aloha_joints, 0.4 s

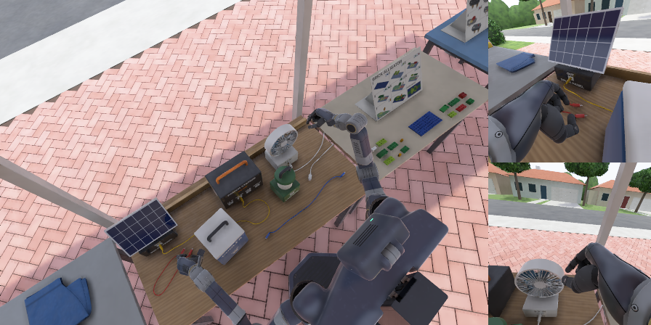R joints 49 66 -20 92 47 -90 34, 581 -366 369, 43 40 -81, 87 -43 25, 0, tips 15 35 125, 16 58 125, 6 43 74, -10 40 66, -22 39 60. L joints 76 54 -69 83 42 -51 49, 591 458 109, 42 -30 -85, -73 -68 -12, 10, tips 17 -29 106, 18 -65 108, 7 -43 74, -10 -40 66, -21 -40 59. Torso joints 551. Base. Camera 122 294 1426, 43 -25 -87, -67 -74 -13
[1.323, 0.936, -1.196, 1.446, 0.742, -0.883, 0.856, 0.11, 0.017, -0.029, 0.106, 0.018, -0.065, 0.108, 0.007, -0.043, 0.074, -0.010, -0.040, 0.066, -0.021, -0.040, 0.059, 0.852, 1.149, -0.355, 1.604, 0.821, -1.570, 0.595, 0.01, 0.015, 0.035, 0.125, 0.016, 0.058, 0.125, 0.006, 0.043, 0.074, -0.010, 0.040, 0.066, -0.022, 0.039, 0.060, 0.551, 0.000, 0.000, 0.000]

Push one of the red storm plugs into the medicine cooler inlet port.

[1.198, 0.961, -1.188, 1.148, 0.859, -0.788, 0.787, 0.11, 0.017, -0.029, 0.106, 0.017, -0.066, 0.107, 0.007, -0.043, 0.074, -0.010, -0.041, 0.066, -0.021, -0.040, 0.059, 0.853, 1.148, -0.355, 1.606, 0.822, -1.571, 0.595, 0.01, 0.015, 0.035, 0.125, 0.016, 0.058, 0.125, 0.006, 0.043, 0.074, -0.010, 0.040, 0.066, -0.021, 0.039, 0.060, 0.552, 0.000, 0.000, 0.000]
